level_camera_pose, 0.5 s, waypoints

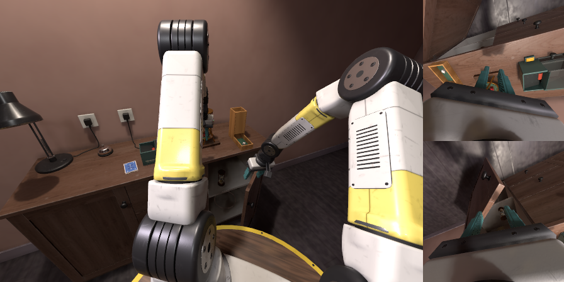R 203 598 630, -13 93 35, -97 -5 -22, 58. L -43 470 789, 3 96 29, -100 1 10, 25. Camera 1424, 0 53 85, 100 0 0
R551650407487593535403495478058 L489617447503596529400501510025

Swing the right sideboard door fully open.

R538654427502596529401497515058 L489617447504595530401500511025
